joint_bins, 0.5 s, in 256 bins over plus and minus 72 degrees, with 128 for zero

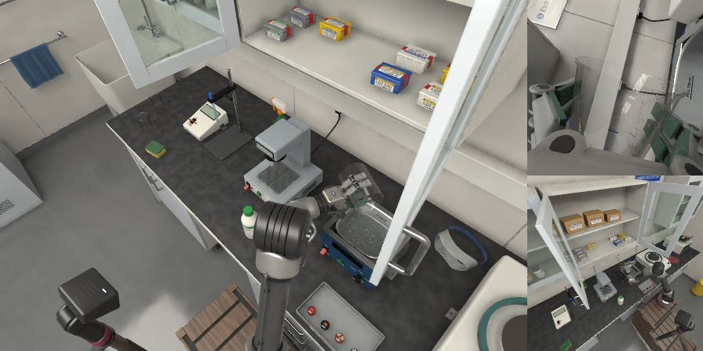R joints -28 26 130 -125 77 73, 872 72 288, 91 -42 2, 3 2 -100, 106. Camera 231 -255 1219, 37 52 -77, 73 -67 -10

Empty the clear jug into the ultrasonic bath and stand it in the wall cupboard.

120 119 123 135 122 79 214
